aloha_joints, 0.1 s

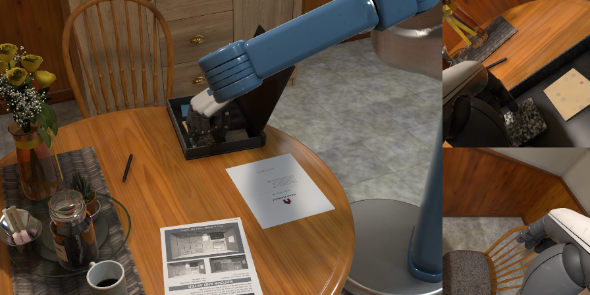R joints 84 17 -59 84 47 -98 52, 861 -10 500, 0 0 -100, 100 0 0, 136, tips 21 -15 175, 30 148 177, 6 149 178, -18 150 173, -40 147 146. L joints 72 48 -110 121 29 -90 125, 602 262 42, 0 1 -100, -77 -64 -1, 42, tips 21 -23 176, 21 -110 178, 9 -62 106, -14 -57 94, -30 -55 85. Torso joints 436. Camera -16 1580 1022, 33 -75 -58, -92 -39 -2
[1.260, 0.844, -1.914, 2.108, 0.512, -1.574, 2.188, 0.31, 0.021, -0.023, 0.176, 0.021, -0.110, 0.178, 0.009, -0.062, 0.106, -0.014, -0.057, 0.094, -0.030, -0.055, 0.085, 1.472, 0.289, -1.024, 1.466, 0.825, -1.718, 0.915, 1.00, 0.021, -0.015, 0.175, 0.030, 0.148, 0.177, 0.006, 0.149, 0.178, -0.018, 0.150, 0.173, -0.040, 0.147, 0.146, 0.436]

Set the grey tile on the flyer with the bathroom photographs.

[1.254, 0.840, -1.924, 2.099, 0.501, -1.564, 2.198, 0.31, 0.021, -0.023, 0.176, 0.021, -0.110, 0.178, 0.009, -0.062, 0.106, -0.014, -0.057, 0.094, -0.030, -0.056, 0.085, 1.472, 0.289, -1.024, 1.467, 0.825, -1.718, 0.916, 1.00, 0.021, -0.015, 0.175, 0.030, 0.148, 0.177, 0.006, 0.149, 0.178, -0.018, 0.150, 0.173, -0.040, 0.147, 0.146, 0.437]
